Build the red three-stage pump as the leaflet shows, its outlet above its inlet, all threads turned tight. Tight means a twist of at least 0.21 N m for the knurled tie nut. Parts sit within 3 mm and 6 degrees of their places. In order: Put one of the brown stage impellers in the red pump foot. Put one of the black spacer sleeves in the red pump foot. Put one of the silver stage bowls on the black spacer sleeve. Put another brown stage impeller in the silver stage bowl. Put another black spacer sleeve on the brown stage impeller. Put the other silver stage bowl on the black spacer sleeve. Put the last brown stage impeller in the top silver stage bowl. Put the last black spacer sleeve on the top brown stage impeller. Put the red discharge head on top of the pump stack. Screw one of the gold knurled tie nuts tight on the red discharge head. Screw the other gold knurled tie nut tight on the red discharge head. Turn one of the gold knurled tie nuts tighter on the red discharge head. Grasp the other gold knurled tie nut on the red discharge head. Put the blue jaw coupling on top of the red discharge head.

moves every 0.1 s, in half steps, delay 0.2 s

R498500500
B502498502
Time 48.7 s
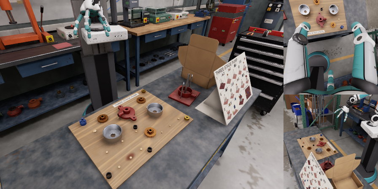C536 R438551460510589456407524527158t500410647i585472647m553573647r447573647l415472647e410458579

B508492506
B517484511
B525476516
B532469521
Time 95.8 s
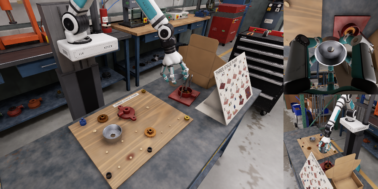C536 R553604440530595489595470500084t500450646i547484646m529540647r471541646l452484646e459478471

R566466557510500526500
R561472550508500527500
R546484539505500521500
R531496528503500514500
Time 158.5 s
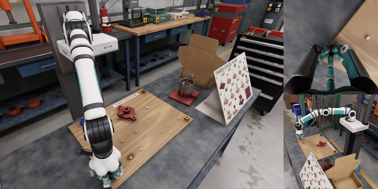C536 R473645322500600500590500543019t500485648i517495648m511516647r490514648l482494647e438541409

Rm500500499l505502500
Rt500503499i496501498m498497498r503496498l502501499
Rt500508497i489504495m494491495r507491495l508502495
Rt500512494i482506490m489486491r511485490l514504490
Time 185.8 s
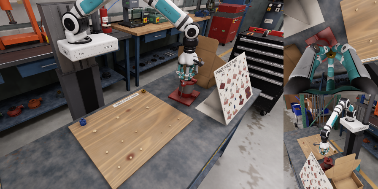C536 R565606444504600498413504549021t500482646i517494646m511516646r489516647l483494646e475496470

hold
hold
hold
R498498500
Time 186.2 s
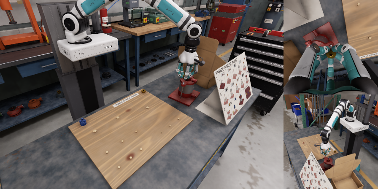C536 R565606446500600500412500547021t500482646i517494646m511516646r489515647l483494646e476498471

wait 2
R498512498498498500500
R498528498498496498500
R498526500
R498516500
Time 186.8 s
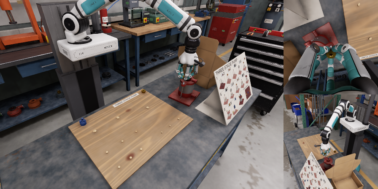C536 R565609446500600500411500546021t500482646i517494646m511516646r489515647l483494646e477499470

R498512500
R496510499
R498510498
R498512498
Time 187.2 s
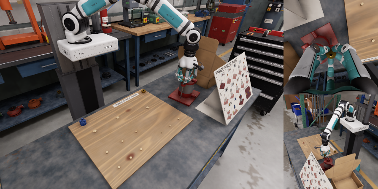C536 R566613446501600499411501546021t500483646i517494646m511516646r489515647l483494646e478501470

R498504500
hold
hold
R498500498500544500500
R498500498500588500500
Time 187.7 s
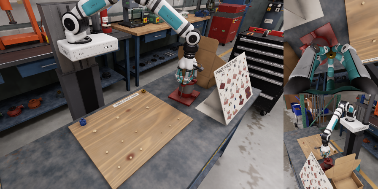C536 R565614446500600499411501546022t500483645i518494646m511516646r489516647l483494646e479502470

R498500498500602500500
R498500500500604500500
R498500500500606500500
R498500500500606500500
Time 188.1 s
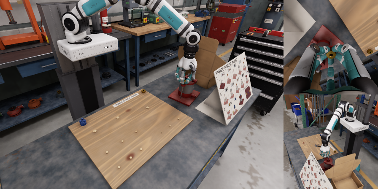C536 R565614446500600500445500584022t500483645i518494646m512516646r489516647l483495646e479502470

R498500500500606500500
R498500500498606500500
R500500500498604500500
R500500500500604500500
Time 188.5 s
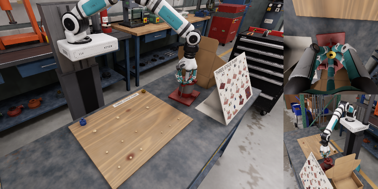C536 R565614446499600500522500598021t500483646i518494646m512516646r489516646l483495646e479503470

R500500500500606498500
R500500500500606498500t500515492i479512486
R500500500500604500500
R500500500500604500500
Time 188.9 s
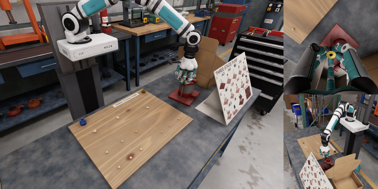C536 R565615446499600500585501552021t500482646i518493646m512515646r489515646l483495646e479503470

R500500500500606498500
R500500500500606498500
R500500500500606498500
R500500500500606500500
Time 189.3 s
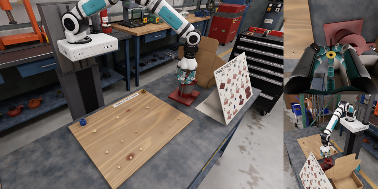C536 R565615446499600500597501476021t500482646i518493646m512515645r489515646l483494646e479503470

R500500500500604500500
R500500500500604498500
R500500498500606498500
R500500498500606498500
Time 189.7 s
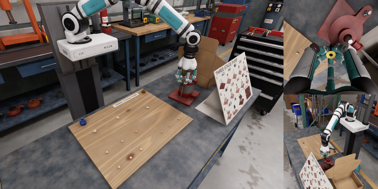C536 R565615446499600501551501414021t500482646i518494646m512515645r489515646l483494646e479503470

R500500498500604498500t500516491m488482487r512478484l521509486
R500500498500604500500
R500500498500606500500
R498500498500606500500
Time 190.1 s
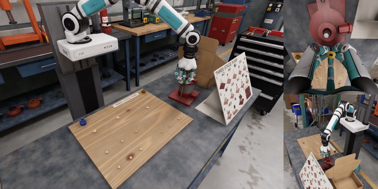C536 R565615447500600500474501403021t500482646i518494646m511516645r489515646l483494646e479502470

R498500498500604498500
R498500498498604500500
R498500498498606500500
R498500498500578500500
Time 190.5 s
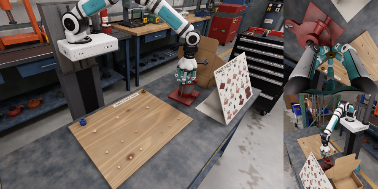C536 R565615446501600501413501451021t500482646i517494646m511516645r488515646l483494646e479502470

R496500499500534500500
hold
hold
Rt500511494i485508491m492486492r510484490l515507491
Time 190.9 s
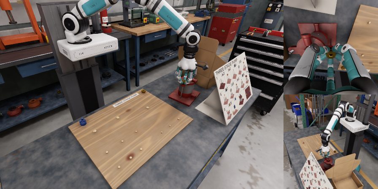C536 R565615446500600500400500504022t500483646i518495646m511516645r488515646l483494646e479502470

Rt500503499i495502498m498496498r503495498l505502498
R496500499500498500500t500499500i501500500m500501500r499500500l499500500
R496502499500490500500
R496502499500454500500t500499499m500500499r500500499
R496500501500416500500i501500499m501500499r500500499l500500499
R496498501500400500500t500497500i503499500m503502500r499503500l498500500
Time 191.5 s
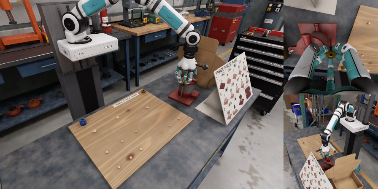C536 R565615446500600500400500501025t500481646i519494647m512518646r487517647l481493647e479502470

R496496501500398498500t500497500i504498500r499503500l497499499
R498494498500396498500m501502500
R498496498500396500500
R498496500500396500500t500499501m500500501l498500501
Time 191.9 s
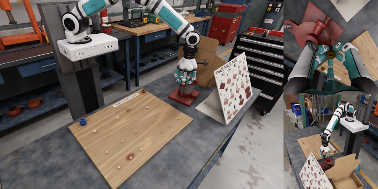C536 R565615446500600500423500436030t500478646i522494646m514519646r485519647l479493646e479502470

R496498501500398500500t500499501
R496496501500398500500t500499500m501500501
R498496500500396500500t500499500
R498496498500396500500
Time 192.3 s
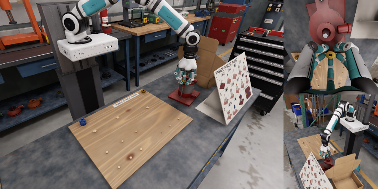C536 R565615446500600500492500400033t500476647i523493646m514520646r485520647l477492646e479502470

R496498499500396500500
R496498501500396500500
R498498500500398500500
R498496500500398500500
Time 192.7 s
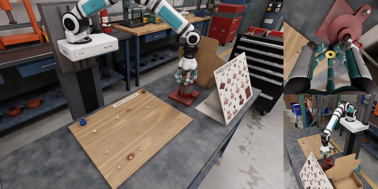C536 R565615446500600500566500425033t500475647i523493646m514520647r485520647l476492647e479502470

R496496501500396500500
R496496501500396500500
R498498500500398500500
R498498500500398500500
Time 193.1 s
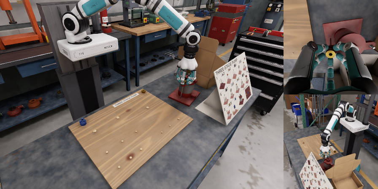C536 R565615446500600500600500494033t500475647i523493646m515520647r485520647l476492647e479502470

R496498501500396500500
R496496501500396500500
R498496498500396500500
R498496498500396498500
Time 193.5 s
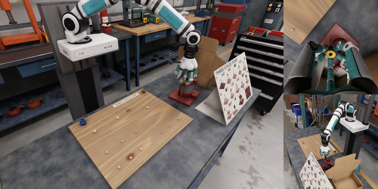C536 R565615446499600500574500567033t500475647i523493646m514520647r485520647l476492647e479502470

R496498501500398498500
R496496501500398500500
R498496500500396500500
R498498498500396500500
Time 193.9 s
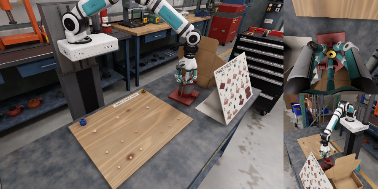C536 R565614446500600500504500600033t500475647i523493646m514520647r485520647l476492647e479502470

R496498499500398500500
R496496501500398500500
R496496501500424498500
R496498501500466498500
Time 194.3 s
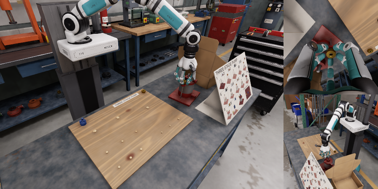C536 R565614446500600500432500573033t500475647i523493646m514520647r485520647l476492647e479502470

hold
hold
R500496498500502502500t500502500i499500500m499498500r502499500l502501500
R500496498502502502500t500505500i496501500m497496500r504496500l505502500
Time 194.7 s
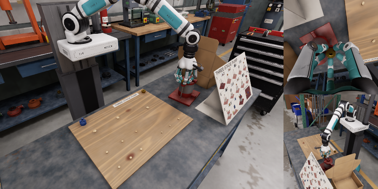C536 R565614446500600499411501545033t500475647i523493646m514520647r485520647l476492647e479501470

R498496500502504500500t500505500m497496500
R496496501500510500500t500505500i496501500m497496500r503496500l505502500
R496496501500546500500t500505500i496501500m500500499r500500499l505502500
R498498500500584500500t500501500i496501500r500500499l501500499
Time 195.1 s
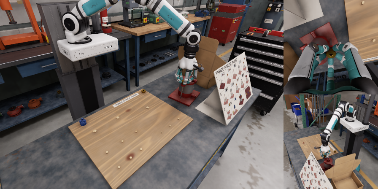C536 R565614446500600500412500547027t500479647i521493646m513518647r487518647l480494647e479502470

R498498500500600500500t500503498i496502498m496495497r503494497l505501497
R496498501500604500500t500508496i490505494m491488494r508488494l511503494
R496498501500604500500t500512493i484508490m487483490r512483490l517505491
R498498500500604500500t500513492i483508489r512484489l517506490
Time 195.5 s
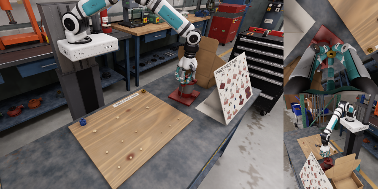C536 R565614446500600500448499585025t500481647i519493647m513518647r488517647l482494647e479502470

R498498500500604500500t500513493r512485490
R498496500500604500500i483509489
R498496500500604500500
R498496502498604500500i484510489l515506491
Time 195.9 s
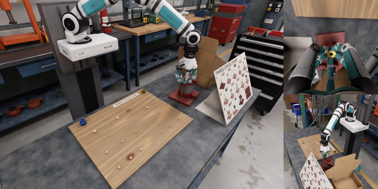C536 R565614446500600501525499597022t500482646i518492646m512516647r489515646l483494646e479502470

R498496502498604500500
R498498502500604498500
R500496502500604498500
R500496502500602500500
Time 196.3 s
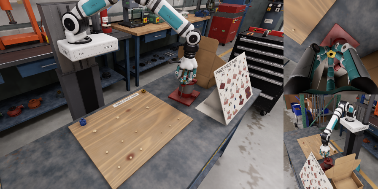C536 R565614446500600500587500550022t500482646i518492646m512516646r489515646l483494646e479502470

R500498502500602500500
R500496500500604498500i484511489
R500496500500604498500
R502496500500604500500
